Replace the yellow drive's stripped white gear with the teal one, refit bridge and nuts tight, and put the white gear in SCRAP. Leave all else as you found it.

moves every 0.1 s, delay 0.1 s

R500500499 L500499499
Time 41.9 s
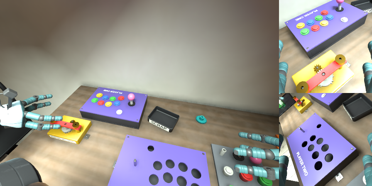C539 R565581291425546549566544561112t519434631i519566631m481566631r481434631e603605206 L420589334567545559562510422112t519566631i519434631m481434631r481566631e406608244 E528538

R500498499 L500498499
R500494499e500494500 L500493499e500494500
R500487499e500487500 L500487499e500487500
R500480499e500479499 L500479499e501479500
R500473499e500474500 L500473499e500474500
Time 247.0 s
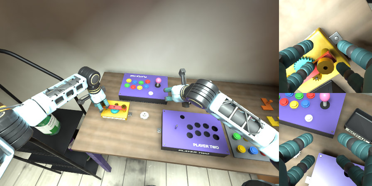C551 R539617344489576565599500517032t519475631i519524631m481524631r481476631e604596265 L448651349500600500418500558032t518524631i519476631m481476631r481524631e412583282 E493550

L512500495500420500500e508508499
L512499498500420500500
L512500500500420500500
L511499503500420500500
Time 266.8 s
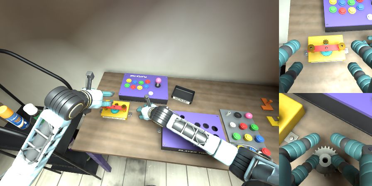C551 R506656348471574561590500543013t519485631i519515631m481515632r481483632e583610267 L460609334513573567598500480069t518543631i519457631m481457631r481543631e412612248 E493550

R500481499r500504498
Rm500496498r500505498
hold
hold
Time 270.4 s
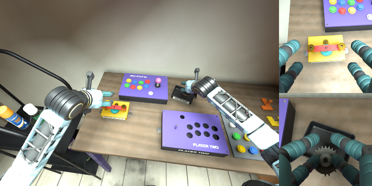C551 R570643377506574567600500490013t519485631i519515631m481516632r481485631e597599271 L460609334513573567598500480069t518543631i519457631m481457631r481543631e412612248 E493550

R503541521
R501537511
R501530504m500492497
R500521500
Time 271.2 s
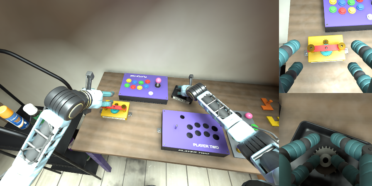C551 R571660384506574567600500490014t519485631i519515631m481515631r481485631e589602275 L460609334513573567598500480069t518543631i519457631m481457631r481543631e412612248 E493550

R500500498500501501500t500492500m500505498r500496498
Rm500505499r500495499
Rm500505501r500494501
Rm500504502r500495502
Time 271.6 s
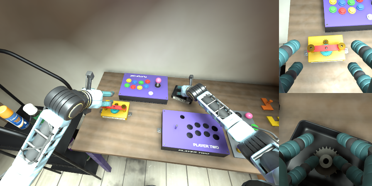C551 R571661384506574567599501490032t519476631i519524631m481520629r481481629e589602275 L460609334513573567598500480069t518543631i519457631m481457631r481543631e412612248 E493550

Rm500503502r500496502
hold
hold
R500493499t500488500i500512500m500512500r500487500
R500486499t500487500i500513500m500513500r500487500
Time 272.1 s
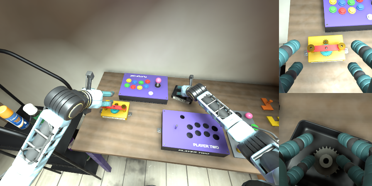C551 R571661384506574567599501490033t519475631i519525631m481524631r481476631e589602275 L460609334513573567598500480069t518543631i519457631m481457631r481543631e412612248 E493550

R500475498
R500467496i500505500
R499457490
R498451482e523489490
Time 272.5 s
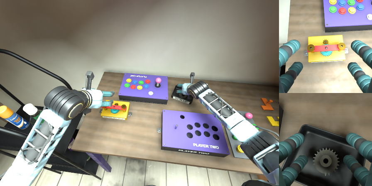C551 R571653383506574567599501490057t519463631i519536631m481536631r481464631e593601274 L460609334513573567598500480069t518543631i519457631m481457631r481543631e412612248 E493550

R497449471e529487484
R497450462e531485480
R496456459e530485478
R496461461500500500500
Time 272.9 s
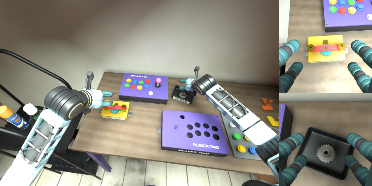C551 R571638375506574567599501489057t519463631i519537631m481537631r481464631e602596268 L460609334513573567598500480069t518543631i519457631m481457631r481543631e412612248 E493550

R496469467
R497477474
R498485483
hold
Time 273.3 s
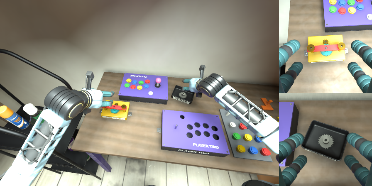C551 R569629365506574567599501490057t519463631i519537631m481537631r481463631e608593263 L460609334513573567598500480069t518543631i519457631m481457631r481543631e412612248 E493550

hold
hold
hold
hold
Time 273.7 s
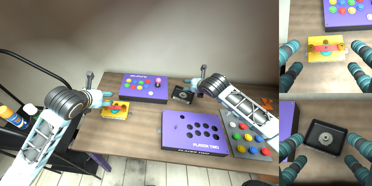C551 R569628364506574567599501489057t519463631i519537631m481537631r481463631e608593263 L460609334513573567598500480069t518543631i519457631m481457631r481543631e412612248 E493550

hold
hold
hold
hold
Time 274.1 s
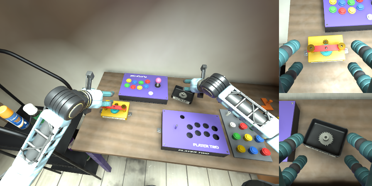C551 R569628364506574567599501489057t519463631i519537631m481537631r481463631e608593263 L460609334513573567598500480069t518543631i519457631m481457631r481543631e412612248 E493550

hold
hold
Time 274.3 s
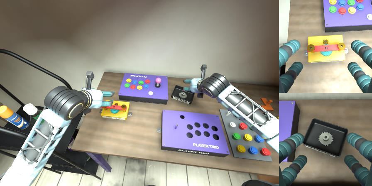C551 R569628364506574567599501489057t519463631i519537631m481537631r481463631e608593263 L460609334513573567598500480069t518543631i519457631m481457631r481543631e412612248 E493550

hold
hold
hold
hold
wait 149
done
